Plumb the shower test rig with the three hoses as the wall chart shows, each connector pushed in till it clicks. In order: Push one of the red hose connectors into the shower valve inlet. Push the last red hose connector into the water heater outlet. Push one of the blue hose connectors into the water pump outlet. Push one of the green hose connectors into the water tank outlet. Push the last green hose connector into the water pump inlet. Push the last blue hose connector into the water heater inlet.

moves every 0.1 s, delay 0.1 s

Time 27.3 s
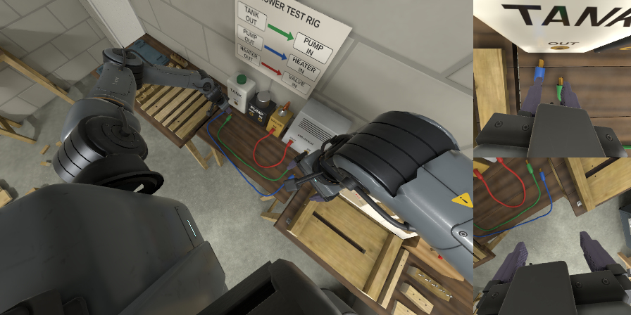C572 R549616267500600500553500415094e576528200 L486705393528593523564500423035e416593347

L488503508
hold
hold
hold
L503507501
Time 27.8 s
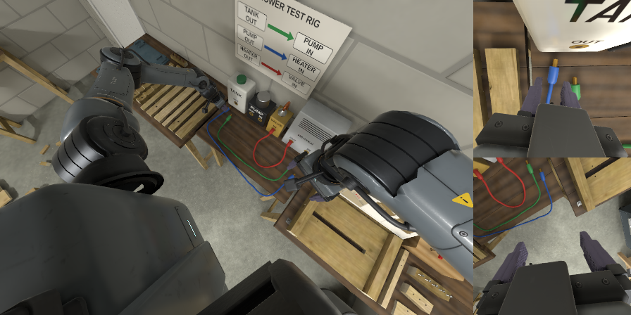C572 R549616267500600500553500415094e576528200 L482706396528593523564500423035e415592347

L505514503
L506518503
L506519503
L505517503
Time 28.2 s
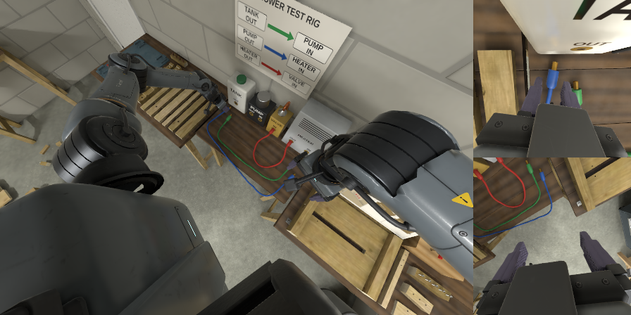C572 R549616267500600500553500415094e576528201 L483711397528593523564500423035e419597346

L504513503
L502507502
hold
L500500500
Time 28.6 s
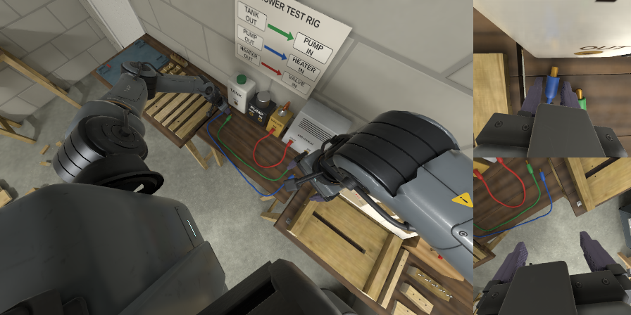C572 R549616267500600500553500415094e576528201 L485717398528593523564500423035e423602345

L500500500500499500466
hold
hold
hold
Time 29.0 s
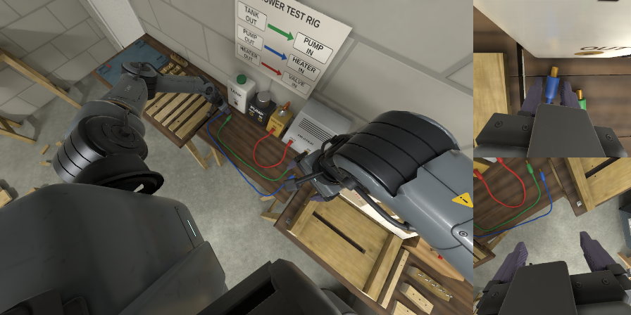C572 R549616267500600500553500415094e576528201 L485717398528593523564500424033e423602345

hold
hold
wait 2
L499489499
L500477498500498500500
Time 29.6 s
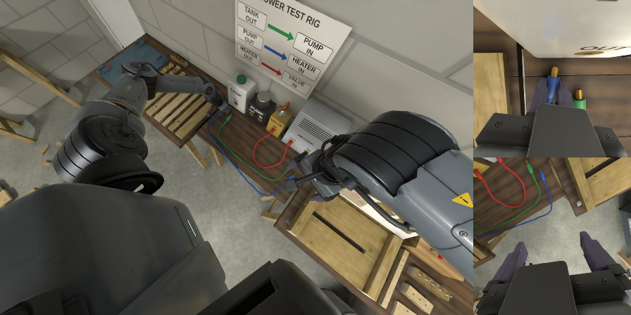C572 R549616267500600500553500415094e576528201 L485716398528593523564500424019e422601345

L503468496500496500500
L511467489500495500500
L522479481500495500500
L531495475500495500500
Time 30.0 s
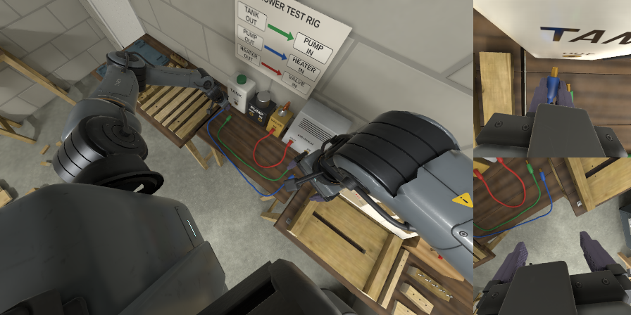C572 R549616267500600500553500415094e576528200 L487704395527593525568500427019e417594347

L537502471500495500500
L537503472500495500500e520514500
L535503473500496500500
L534503474500496500500
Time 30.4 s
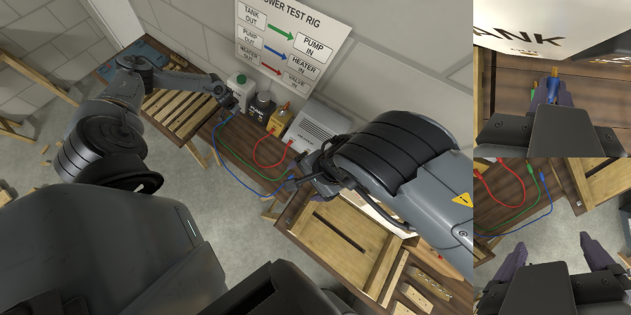C572 R549616267500600500553500415094e576528201 L502703384525593527574500433019e423599347

L527503479500496500500
L519502485
L510501492500499500500
L503500498
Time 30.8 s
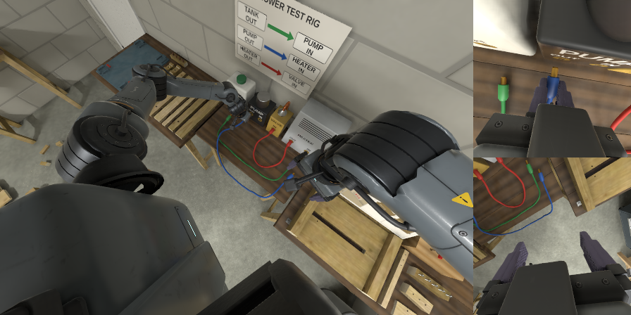C572 R549616267500600500553500415094e576528201 L515705374523593528577500436019e431605345

hold
hold
hold
hold
L503500503
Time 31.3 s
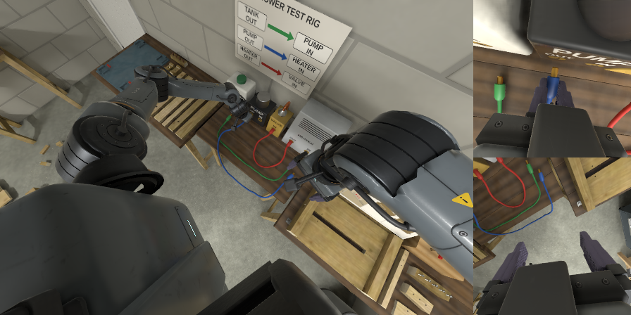C572 R549616267500600500553500415094e576528201 L515705374523593528577500437019e432606345

L506499506
L506499507
L504500506
L503500504
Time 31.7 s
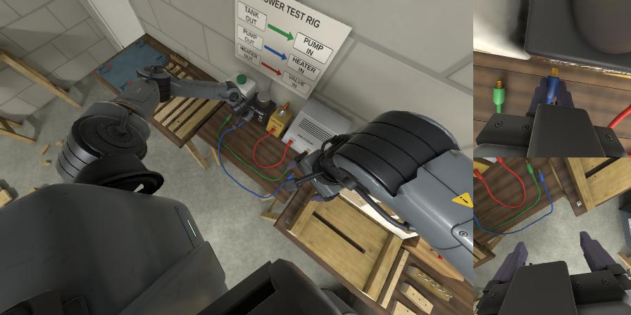C572 R549616267500600500553500415094e576528200 L517704376523593528577500437019e434606345

L504499504
L506499507
L509499510
L511500512
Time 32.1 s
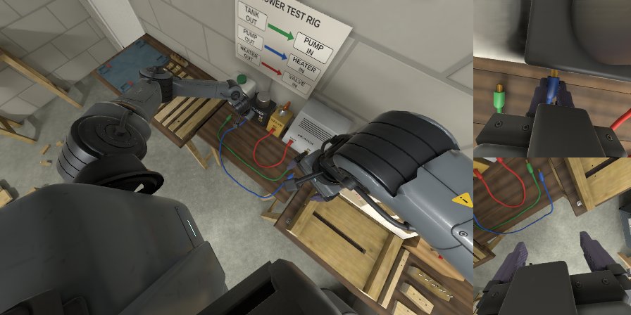C572 R549616267500600500553500415094e576528201 L519704378523593528577500436019e435607345

L511500512
L510499511
L508499509
hold
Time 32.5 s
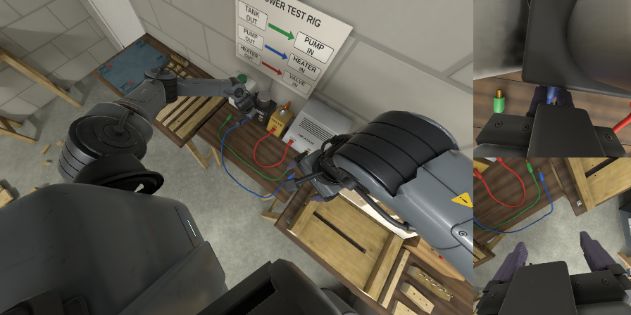C572 R549616267500600500553500415094e576528201 L521704380522594527577500436019e439607345

hold
L503499503
L500499498
L499499497
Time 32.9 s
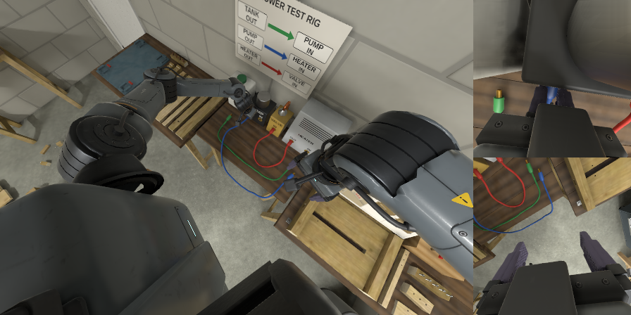C572 R549616267500600500553500415094e576528201 L520704380522593528577500437019e438607345

hold
hold
L500499498500501499516
hold
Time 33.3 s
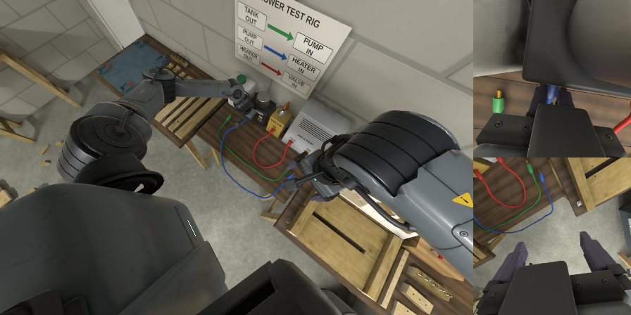C572 R549616267500600500553500415094e576528200 L520705380523593528578500437019e437608345

L499499498500500500500
hold
L499500499
hold
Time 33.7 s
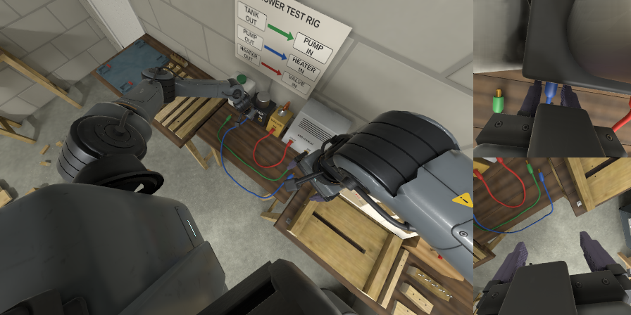C572 R549616267500600500553500415094e576528200 L520704379523593528577500437035e437607345

hold
hold
L496490495
L490480490500499500500
L479478490500497500500
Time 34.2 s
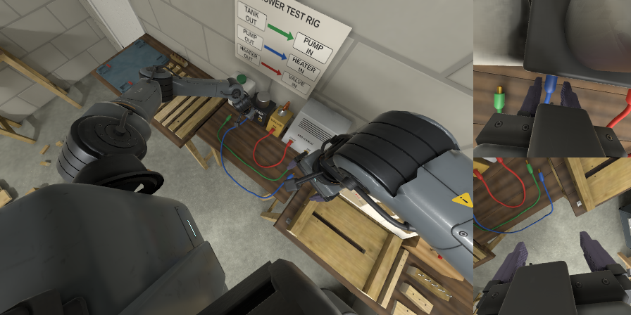C572 R549616267500600500553500415094e576528200 L518700377523593529578500437035e433605346

L470482491499497500500
L463498499499497501500
L459513506500497501500e477484501
L458520508500497500500
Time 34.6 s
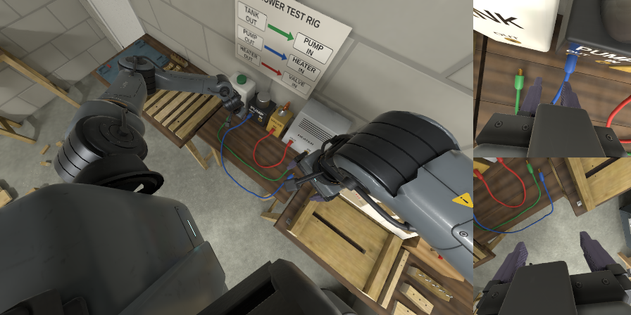C572 R549616267500600500553500415094e576528200 L505697376521593529581500441035e424599347

L458519509499498500500
L466516507499498500500
L476511505
L489506502
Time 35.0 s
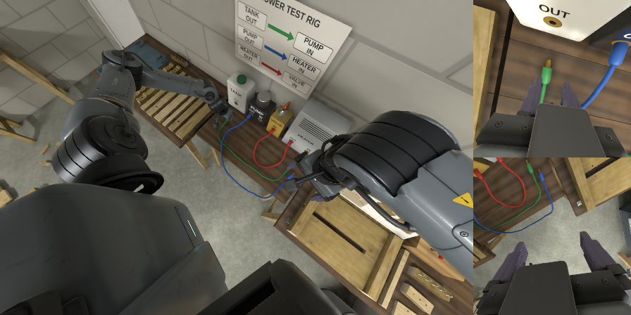C572 R549616267500600500553500415094e576528200 L487705379520594529583500444035e414593346

hold
L500500500
hold
L500501500
L502507502
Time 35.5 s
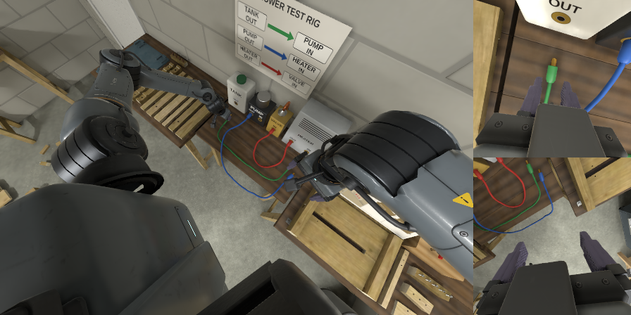C572 R549616267500600500553500415094e576528200 L486706379520594529583500444035e414593346

L503514504
L504517505
L504518506
L504517506501501500500
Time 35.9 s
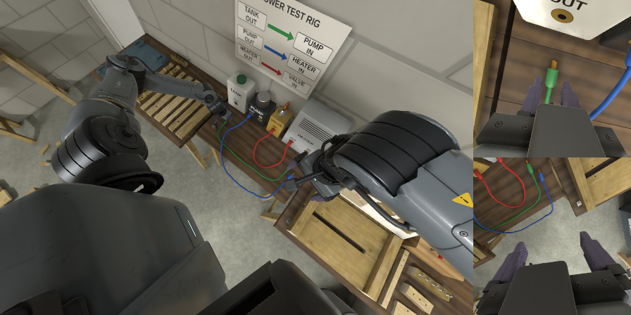C572 R549616267500600500553500415094e576528200 L487711381520594529583500444035e417597345

L503514504
L502507502
L500502501
hold
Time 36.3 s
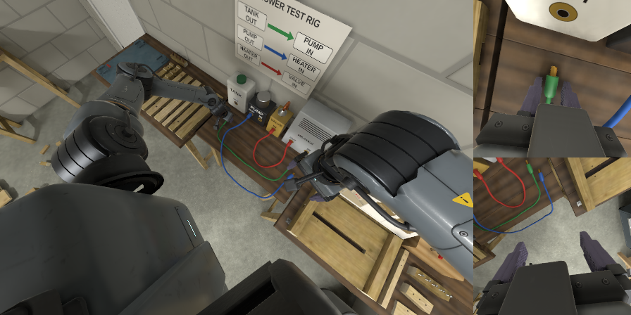C572 R549616267500600500553500415094e576528201 L489717383521593530582500443035e420602344

L500500499500500500465
L500500499
hold
hold
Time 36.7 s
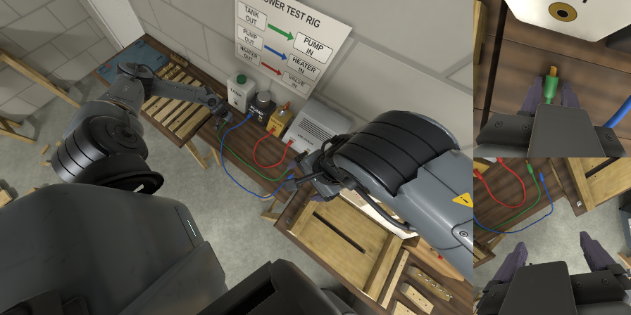C572 R549616267500600500553500415094e576528200 L489717383521593530582500443035e420602344

hold
hold
hold
hold
L500489500500501500500
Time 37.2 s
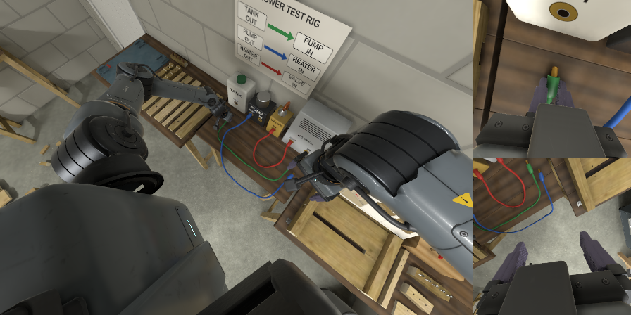C572 R549616267500600500553500415094e576528200 L489717383521593530582500443019e420602344

L501478502500502500500
L504472511500504500500
L507472518500505500500
L508482521500504500500
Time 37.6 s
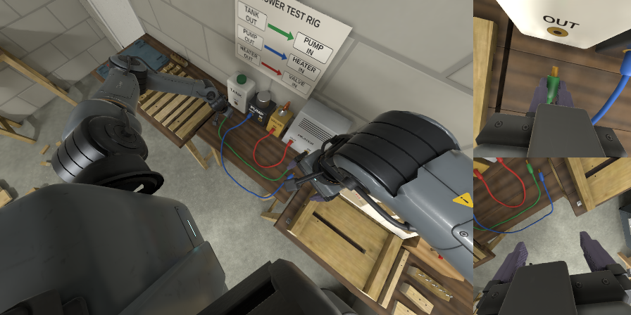C572 R549616267500600500553500415094e576528200 L490707386522593529579500439019e417597346

L507495518
L505500510500501500500
L502500503
hold
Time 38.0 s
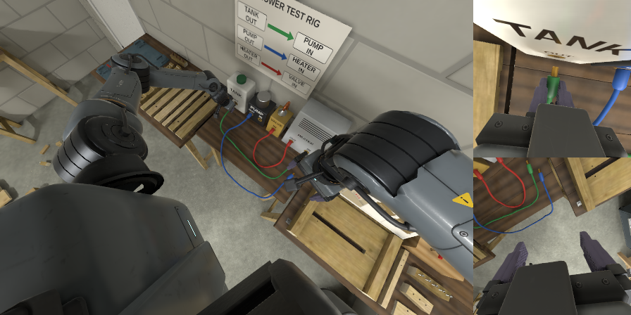C572 R549616267500600500553500415094e576528200 L492704392523593528577500437019e420597347

hold
L502500504
L505500508
L506499507
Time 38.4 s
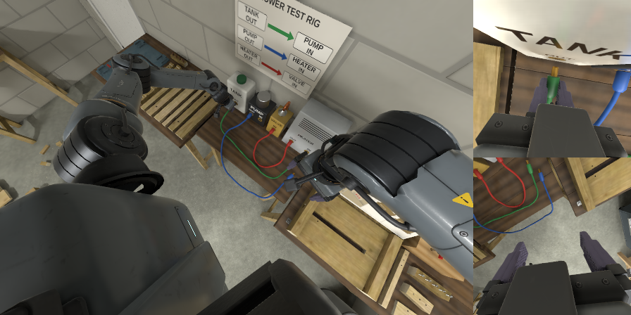C572 R549616267500600500553500415094e576528200 L493704393523593528577500437019e420597347

L504500505
L503500505
L504500505
L506500506
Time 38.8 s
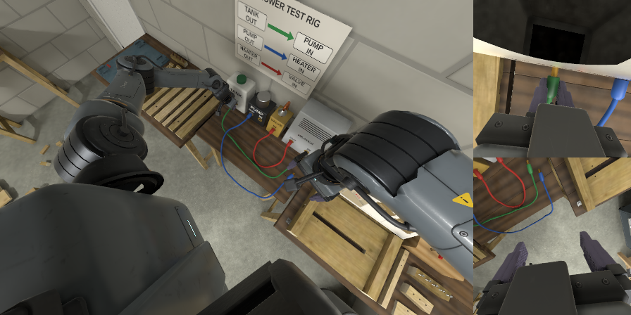C572 R549616267500600500553500415094e576528200 L495704395523593528577500437019e423599347

L508499509
L510499512
L511499513
hold
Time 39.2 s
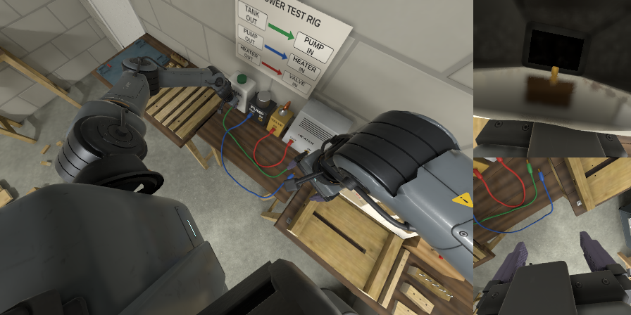C572 R549616267500600500553500415094e576528201 L497704398522594527577500436019e426600347

L508499509
hold
hold
L503499504
L499499499
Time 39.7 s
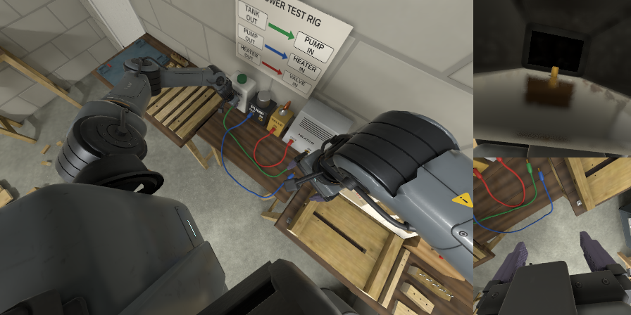C572 R549616267500600500553500415094e576528201 L497704398522594527577501436019e427600347

L499499498
L499499498
hold
hold
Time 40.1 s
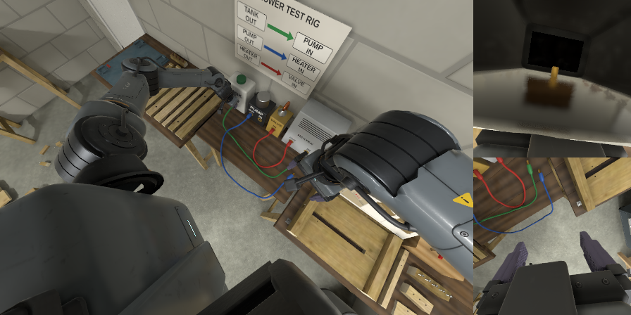C572 R549616267500600500553500415094e576528200 L497705398522593528578501437019e425600347

L499499498500500499516
hold
hold
hold
hold
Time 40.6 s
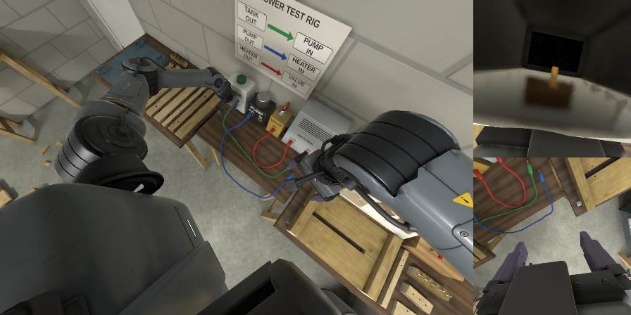C572 R549616267500600500553500415094e576528200 L497705398523593528578500437019e425600347

hold
hold
hold
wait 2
L496489495500501500500
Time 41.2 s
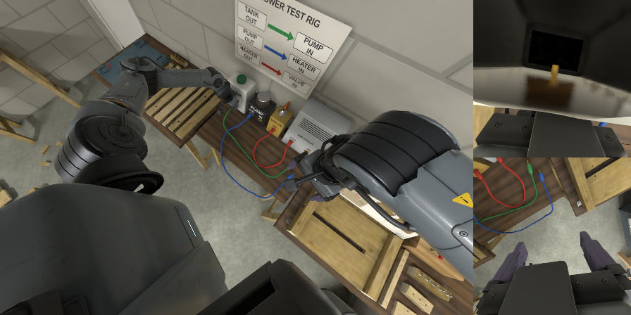C572 R549616267500600500553500415094e576528200 L497704398523593528578500437035e425600347

L493478488500502500500e484479504
L496473480500502501500
L505475471499503501500
L519485464499503500500
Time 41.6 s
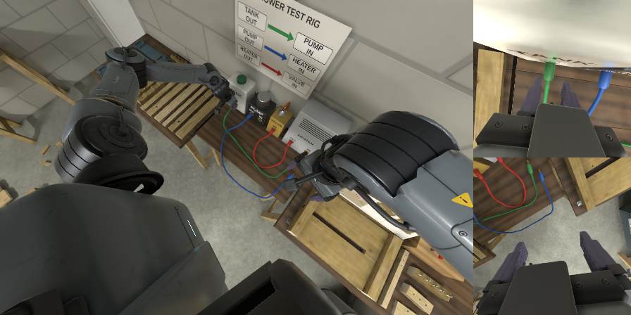C572 R549616267500600500553500415094e576528200 L496695391523593528576500435035e419593348

L530496462500503500500
L535501462500503500500
L535501463500503500500
L535501463500503500500
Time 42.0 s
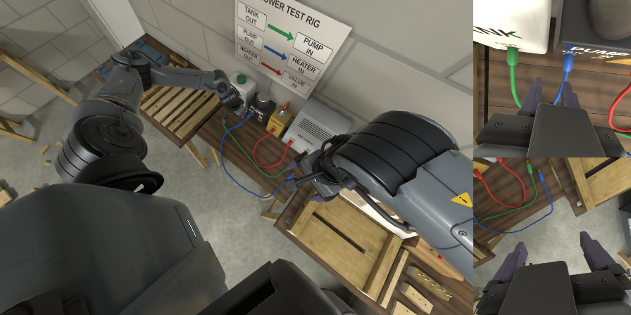C572 R549616267500600500553500415094e576528201 L510693372525593526572500431035e424597347

L535501462499503500500e526517498
L535501462499502500500
L534500463500502500500
L534501461500503500500
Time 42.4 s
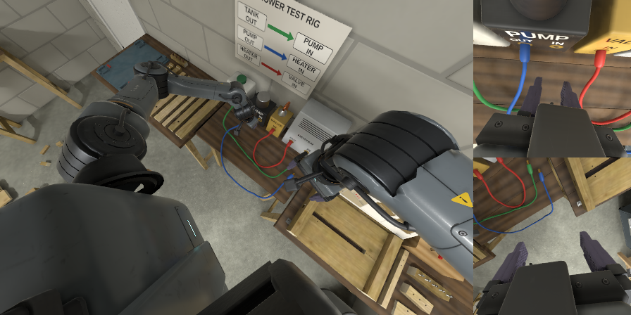C572 R549616267500600500553500415094e576528201 L524693357526593525570500429035e433603347

L535501462500503500500
L535501463500503501500
L534501462500503501500e537515489
L534501463500502500500e537512487
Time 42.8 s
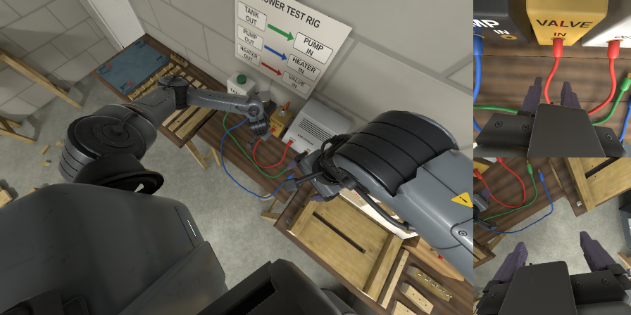C572 R549616267500600500553500415094e576528201 L540693340526594523566500425035e447612342

L534501463500502500500e537512484
L535501462500503500500
L535501462500503500500
L534501462500503500500
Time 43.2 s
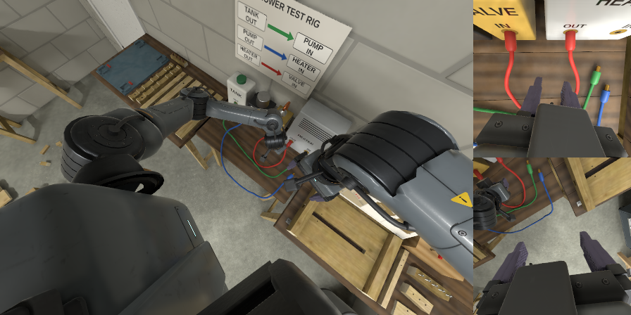C572 R549616267500600500553500415094e576528201 L557694321527594522563500422035e468619333

L534503462500503500500
L531513466500503500500
L526523471e526504479
L518525480500502500500
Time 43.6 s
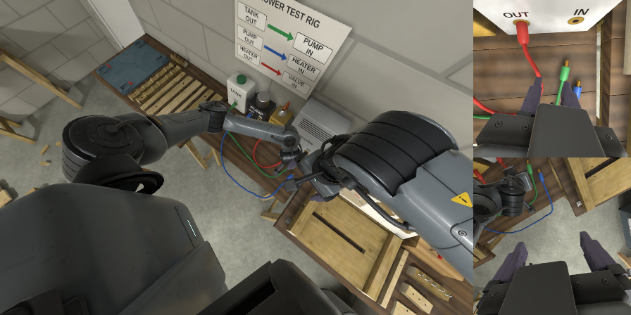C572 R549616267500600500553500415094e576528201 L571700306528594521560500420035e482622322

L511522489
L504513496
L500504499
hold
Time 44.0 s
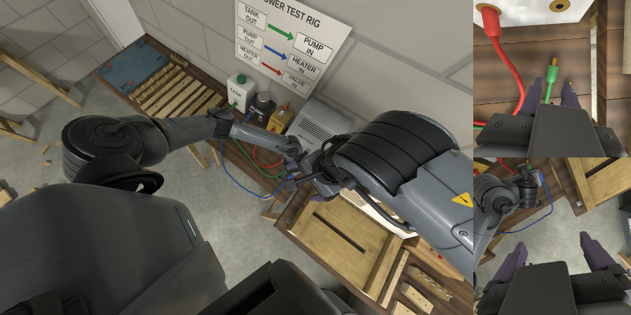C572 R549616267500600500553500415094e576528201 L574706303528594521559501419035e485623319

hold
hold
hold
L502507501500501500500
L504515503
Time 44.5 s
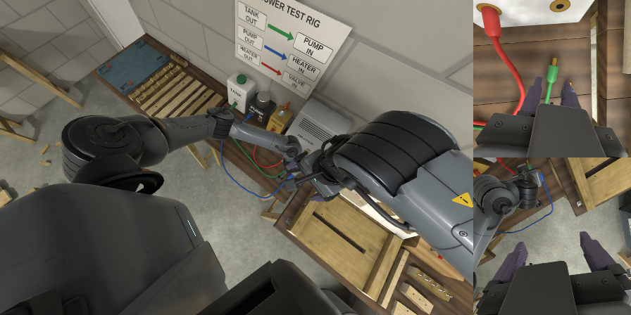C572 R549616267500600500553500415094e576528200 L574706303528594521559500419035e485623319

L506518504
L506518504500501499500
L505516503
L504514503
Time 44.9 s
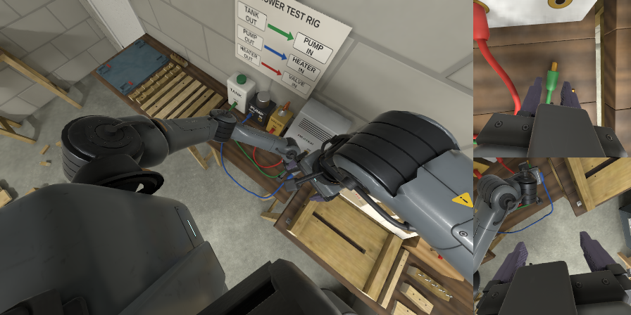C572 R549616267500600500553500415094e576528201 L576713304529594521558500418035e487623317

L502508502
hold
hold
L500500500500500500465
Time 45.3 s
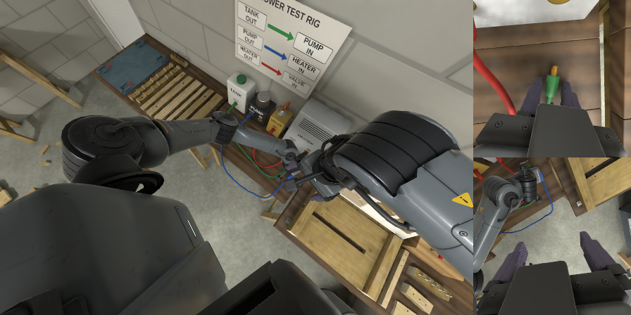C572 R549616267500600500553500415094e576528201 L577717305529593520557500418035e488624315

hold
hold
hold
hold
hold
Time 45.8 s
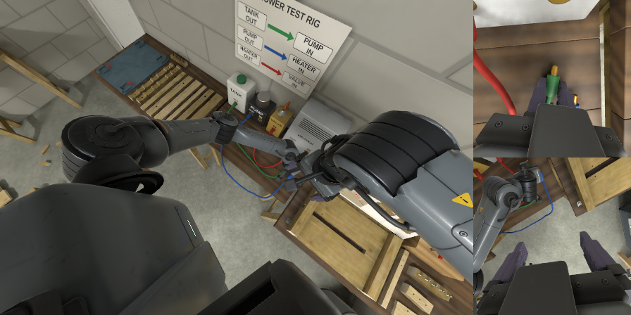C572 R549616267500600500553500415094e576528200 L577717305529593520557500418020e488624315

hold
hold
L500486500500499500500
L500470500500498500500e498494510
L500458502500496500500e498492512
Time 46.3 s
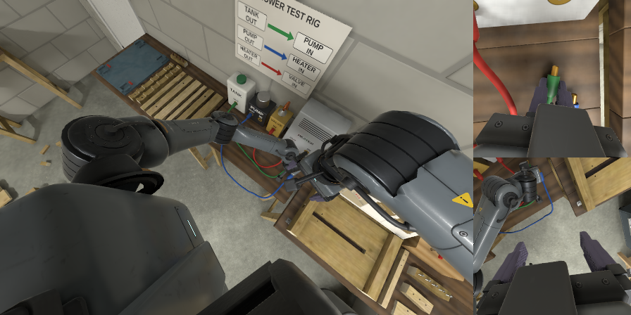C572 R549616267500600500553500415094e576528201 L577714305529593520558500418019e488623316

L497453505500495500500e497493511
L487461516500495500500
L475474528500495501500
L467487536500495501500
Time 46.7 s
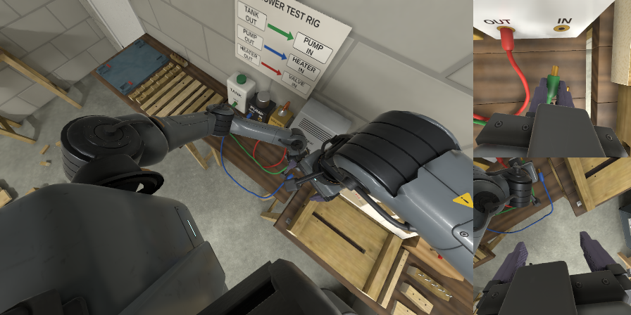C572 R549616267500600500553500415094e576528200 L575696308529593522563499422019e484621322

L465496539501496500500
L463501540501496500500e463493524
L463501540500496500500e464491523
L464500539500496500500e463490520
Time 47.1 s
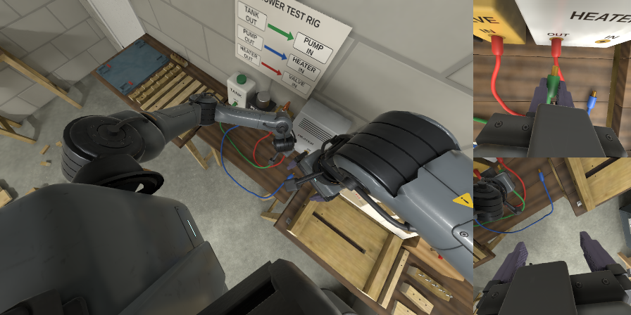C572 R549616267500600500553500415094e576528200 L559693325527593525568500427019e469619332

L463500539500496500500e463489518
L464500540500496500500
L464500540500496500500
L464501539500496500500
